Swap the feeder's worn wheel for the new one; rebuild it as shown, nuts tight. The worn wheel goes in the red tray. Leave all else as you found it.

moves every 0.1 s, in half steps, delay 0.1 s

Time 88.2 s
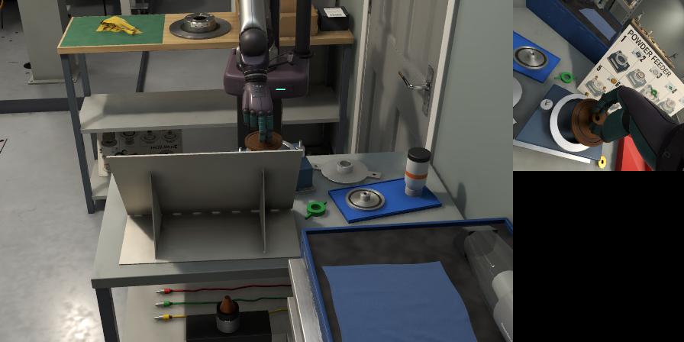C532 R503701614500600500509500400017t515530624i524562625m506563625r490541557l479540552e496609720

R364468489500496500500
R360480488500496500500r500501499l500501499
R358498488
R361516486
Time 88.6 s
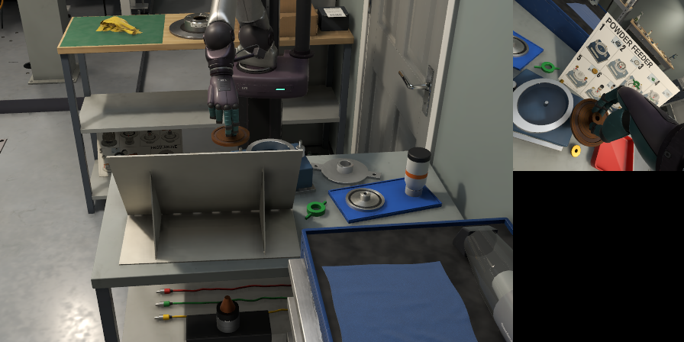C532 R481697612499600500511500401017t515530624i524562625m506563625r490542556l478541551e485610721

R367538486
R374554486
R384570486500502500500
R388580487500504500500
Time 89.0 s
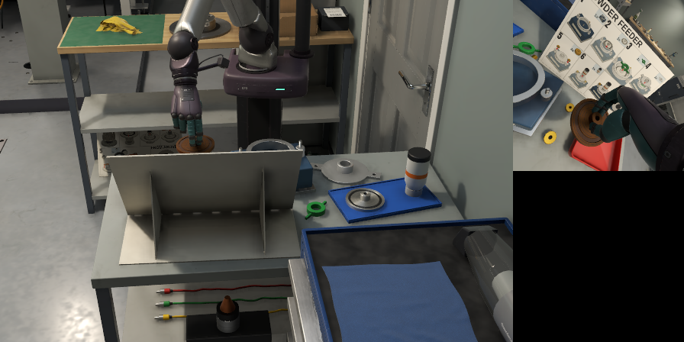C532 R458703609500600500512500401017t515530624i524562625m506563625r490542556l478541551e473616717

R390580488498506499500
R395574489
R416556490498504499500
R441540495
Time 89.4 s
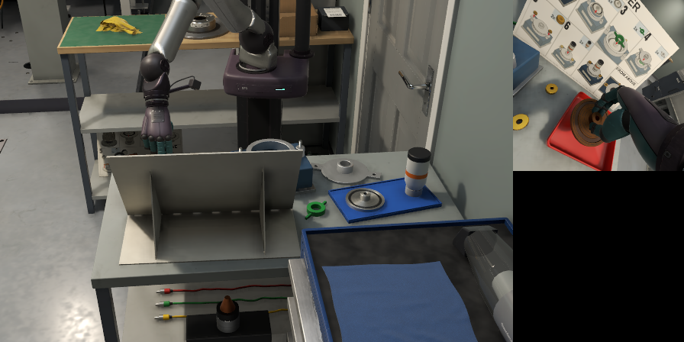C532 R440717607500600500509500400017t515530624i524562625m506563625r490542556l478541551e460627711

R469520498
R487506501
hold
hold
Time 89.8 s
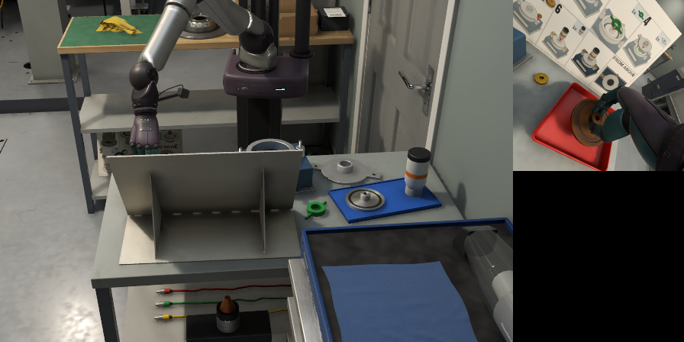C532 R434721606501600500508500400017t515530624i524562625m506563625r490542556l478541551e456632709

hold
hold
hold
R504498501
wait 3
R503506503499500502500
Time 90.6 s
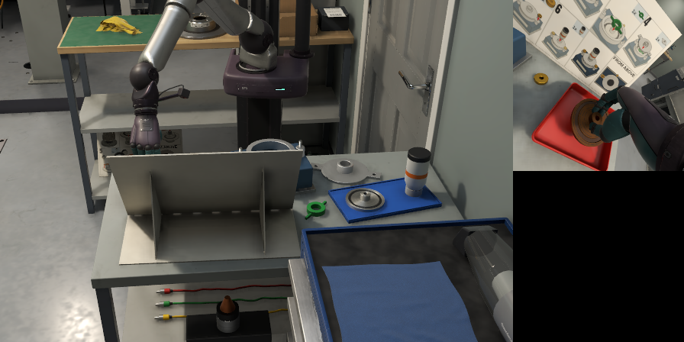C532 R434721606500600500508500400017t515530624i524562625m506563625r490542556l478541551e456632709

R503516503
R504534501
R504544501499500502500
R504546501
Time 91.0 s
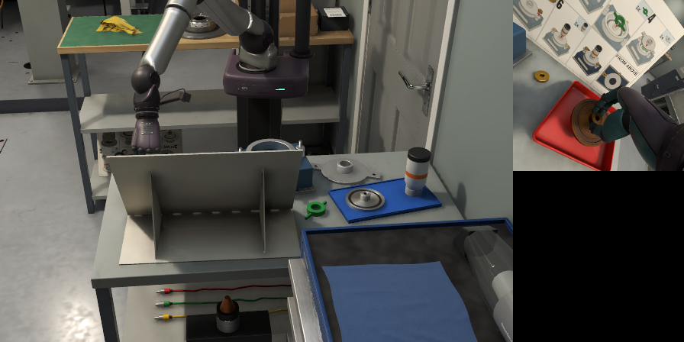C532 R434725606499600500508500400017t515530624i524562625m506563625r490542556l478541551e455633708

R503538503
R501526502
R501520502
hold
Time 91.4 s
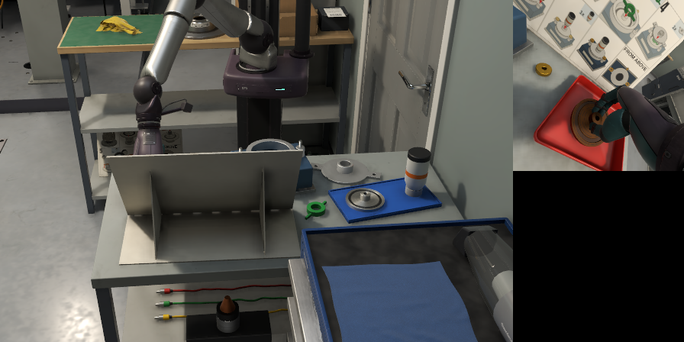C532 R435732606499600500508500400017t515530624i524562625m506563625r490542556l478541551e454636707

hold
hold
R499498502
hold
Rt501516495i499492498m500492497r500501500
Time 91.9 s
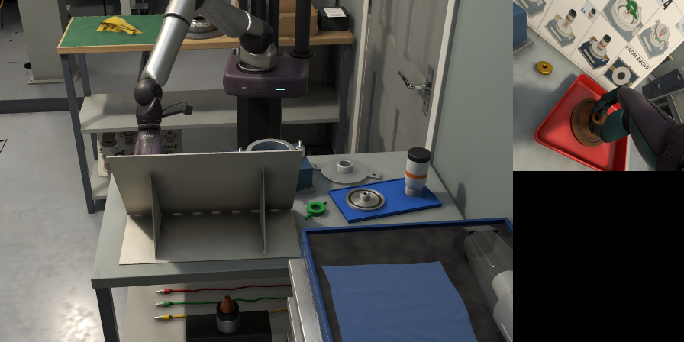C532 R435733606499600500508500400017t515530624i524562625m506563625r490542556l478541551e453637706

Rt500506499i500497499m500497499
Rt500499500i500501500m500501500r500499500
Rt500497500i499503500m500503500r500499500
Rt500495500i499505500m500505500
Rt500494500i500507500m500507500r500499504l500500503
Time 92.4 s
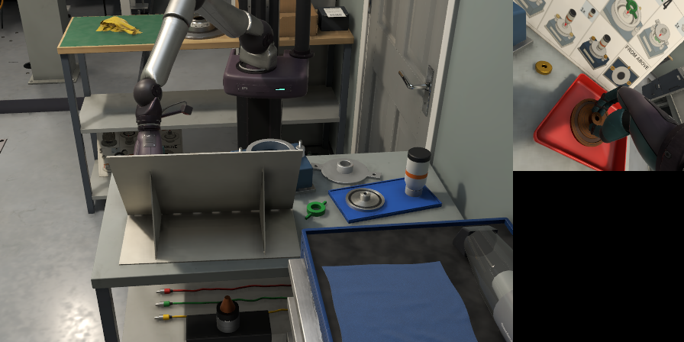C532 R434733606499600500508500400022t515528625i524564626m506565626r490542556l478541551e453637706

Rt500496500i500505500m500504500l500499503
Rr500499507l501498506
Rl500499503
Rr500499503l500500503
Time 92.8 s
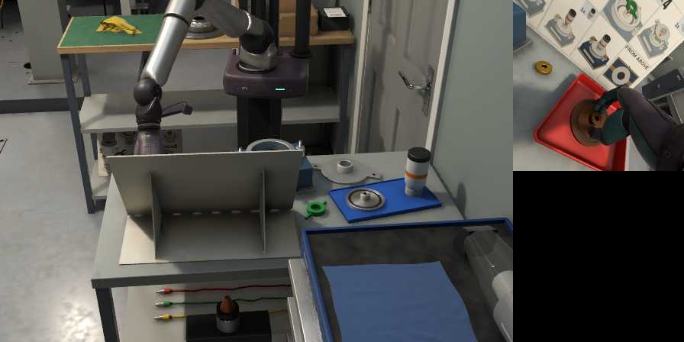C532 R434733606499600500508500400032t515523625i524570626m507571626r491540561l478540555e453637706

R501496502r500500502l500500502
R501484502r500500502
R502470501
R508458500l500500501
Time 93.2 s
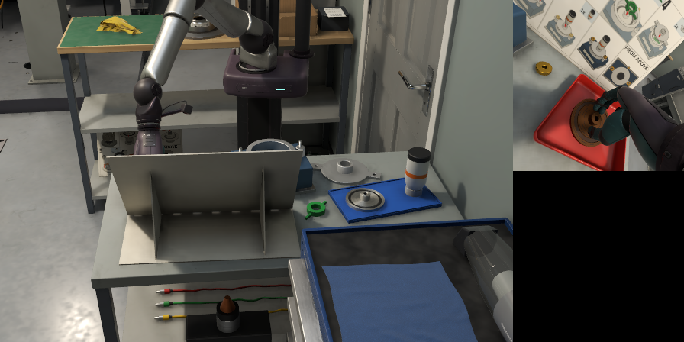C532 R435732606499600500508500400033t515523625i524570626m507571626r491540565l478540558e453636706

R520454495
R549456486
R577456475500498500500
R604458467l501499501
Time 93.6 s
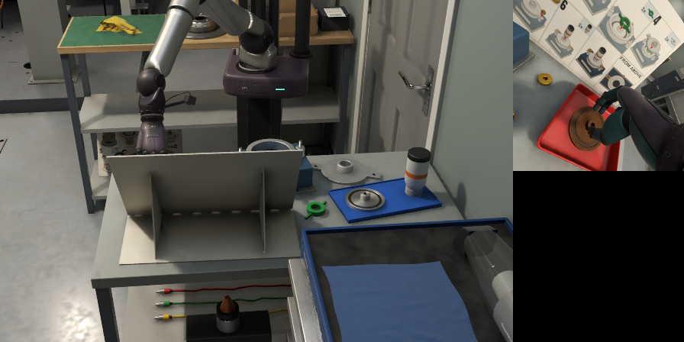C532 R439725605499600500508500400033t515523625i524570626m507571626r491540565l478540559e457633707

R617456462
R626458463
R628458463
R629462464500498500500
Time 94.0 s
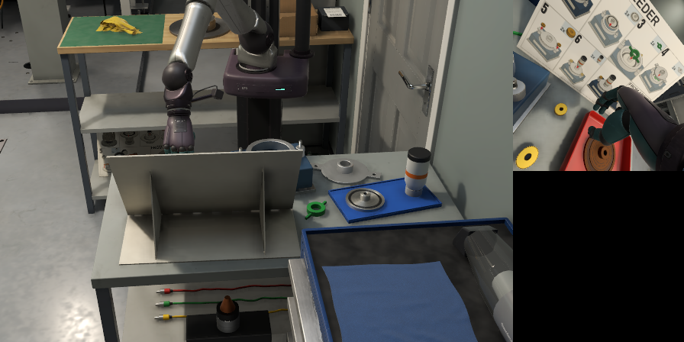C532 R459718598499600500509500400033t515523625i524570626m507571626r491540566l479539560e468628704

R629464464
R629468466
R631470466
R632474470
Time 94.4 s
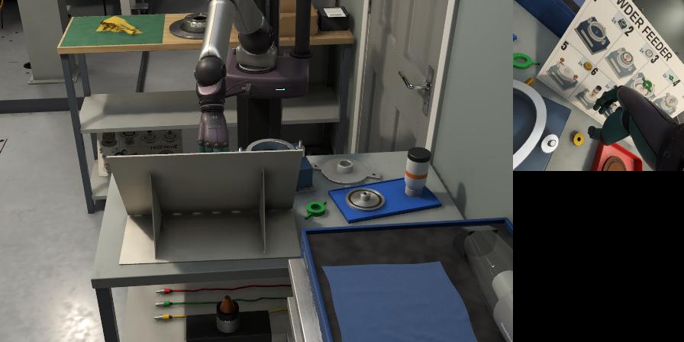C532 R481712591499600500510500400033t515523625i524570626m507571626r491540566l479539560e482625700

R634478471
R634484477
R635490482500498500500
R635498488
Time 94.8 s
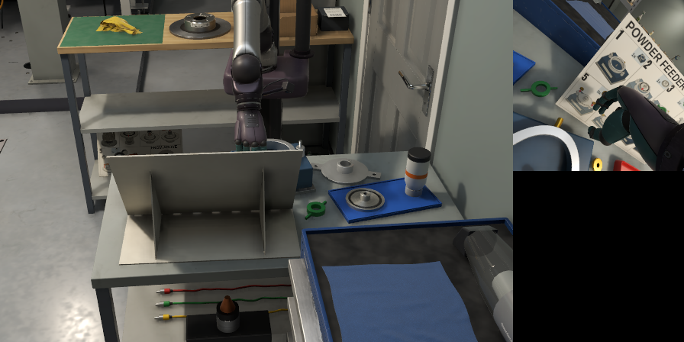C532 R504709586499600500510500400033t515523625i524570626m507571626r491540566l479539560e495625697

R636506494
R635516504499500498500
R633526514499502498500
R629532521
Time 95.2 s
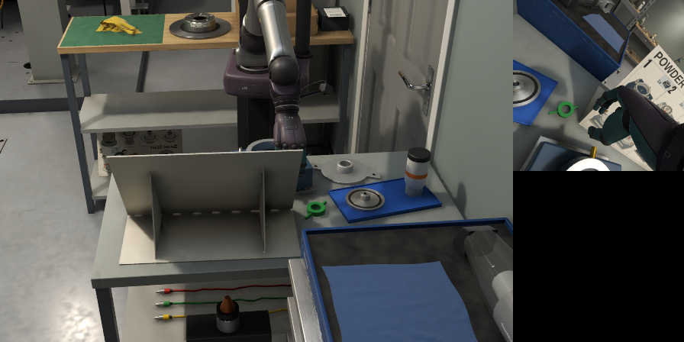C532 R527710585499600500511500401033t515523625i524570626m507571626r491540566l479539560e508627695

R628538523500502500500
R627540521500502500500
R628542517
R623542512500502500500
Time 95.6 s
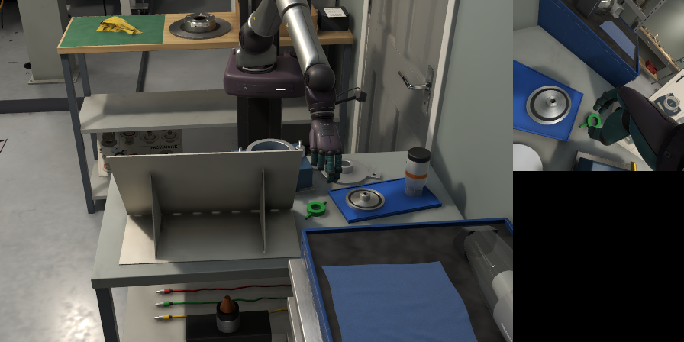C532 R549717588500600500509500400033t515523625i524570626m507571626r491540566l479539560e522630695

R616542506
R589534500
R560524499
R529514499
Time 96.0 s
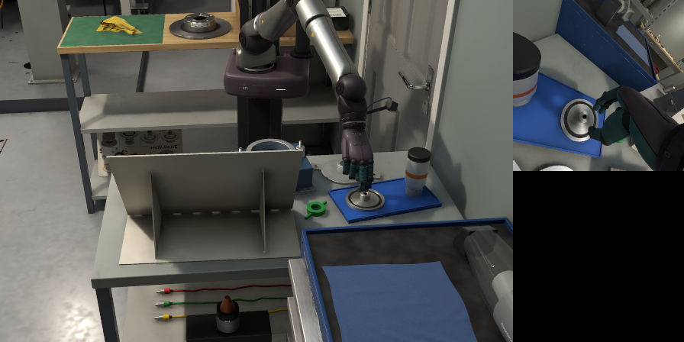C532 R568724589500600500508500400033t515523625i524570626m507571626r491540566l479539560e535637694

R514506502
R506502502
hold
hold
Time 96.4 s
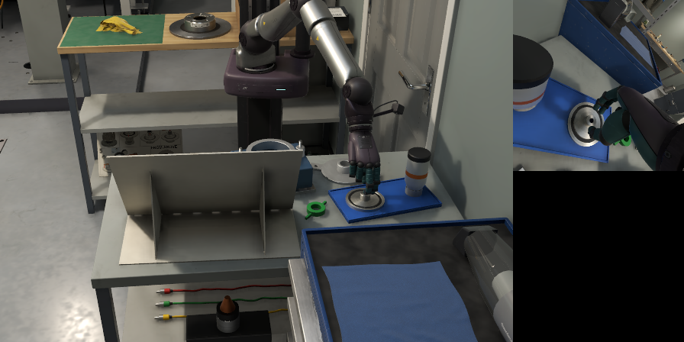C532 R571725589500600500508500400033t515523625i524570626m507571626r491540566l479539560e538640694

hold
hold
hold
R497498503
R495498503
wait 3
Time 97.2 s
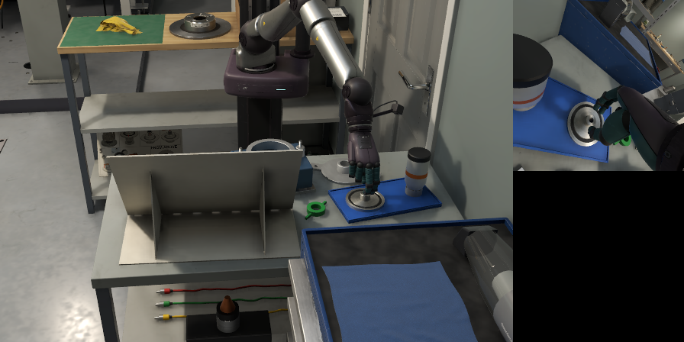C532 R571726589500600500508500400033t515523625i524570626m507571626r491540566l479539560e538640693

R498510501
R496522501
R496534501
R496534501
R498522501
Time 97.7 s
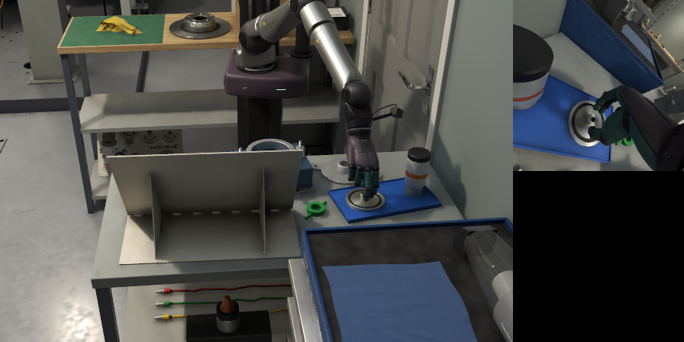C532 R571729589500600500508500400033t515523625i524570626m507571626r491540566l479539560e538641693

hold
hold
hold
R499498502t500506500i500495500m500494500
hold
